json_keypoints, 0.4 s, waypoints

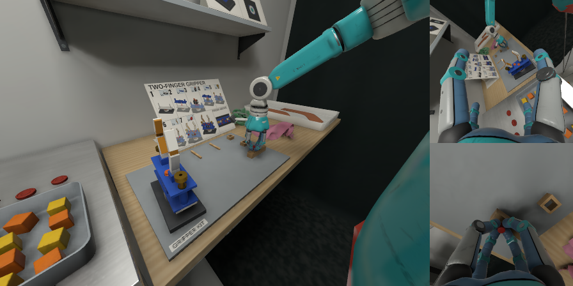R 403 -497 912, -1 1 -100, -14 -99 0, 10, tips 0 -12 124, 12 0 124, 0 12 124, -12 0 124. L 418 93 1265, 1 -89 -46, -100 -1 0, 126, tips 0 73 123, 73 0 123, 0 -73 123, -73 0 123. Base. Head -42 28. Camera 144 -61 1185, 66 -59 -47, -67 -74 0
{"right": {"points": [403.8, -498.0, 1032.3, 405.1, -482.5, 912.4, 401.0, -512.1, 912.2], "thumb": [0.0, -11.6, 124.1], "index": [11.9, 0.0, 124.1], "middle": [0.0, 11.7, 124.5], "ring": [-11.5, 0.0, 124.4]}, "left": {"points": [417.8, 199.4, 1320.3, 345.4, 92.3, 1265.3, 491.5, 93.1, 1265.4], "thumb": [0.0, 72.7, 123.1], "index": [72.8, 0.0, 123.1], "middle": [0.0, -72.8, 123.1], "ring": [-72.8, 0.0, 123.1]}, "base": [0.0, 0.0, 0.000], "head": [-0.733, 0.487]}

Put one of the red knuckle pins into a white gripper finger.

{"right": {"points": [403.9, -497.5, 1037.2, 404.4, -487.0, 917.2, 401.7, -506.8, 917.1], "thumb": [0.0, 5.5, 112.2], "index": [-12.4, 0.0, 107.2], "middle": [0.0, -13.1, 106.6], "ring": [12.7, 0.0, 106.6]}, "left": {"points": [417.9, 199.2, 1320.3, 345.6, 92.1, 1265.2, 491.7, 93.0, 1265.4]}, "base": [0.1, 0.0, 0.000]}
